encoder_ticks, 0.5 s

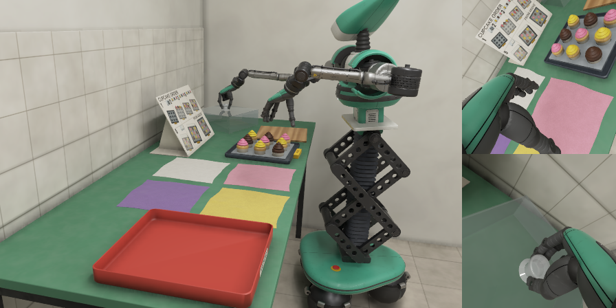R joints 68 42 -43 43 52 -55 9, 677 -489 114, 1 0 -100, 96 -27 1, 21, tips 15 24 124, 24 61 126, 6 59 125, -10 41 58, -22 41 52. L joints 83 101 -74 116 114 -62 -35, 396 370 233, -1 1 -100, -70 72 1, 96, tips 15 12 123, 21 -106 124, 4 -106 125, -13 -107 122, -28 -104 102. Torso joints 277. Base. Camera 490 1905 585, 6 -95 -30, -100 -7 2
2817,2530,1554,2539,2634,1417,2146,21,15,24,124,24,61,126,6,59,125,-10,41,58,-22,41,52,2990,3196,1210,3367,3344,1346,1649,96,15,12,123,21,-106,124,4,-106,125,-13,-107,122,-28,-104,102,277,0,0,2048

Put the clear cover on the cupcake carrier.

2865,2560,1529,2583,2652,1358,2164,6,17,44,119,22,48,121,6,51,122,-11,43,55,-22,42,50,2990,3197,1209,3367,3344,1347,1648,96,15,12,123,21,-106,124,4,-106,125,-13,-107,122,-28,-104,102,278,0,0,2048
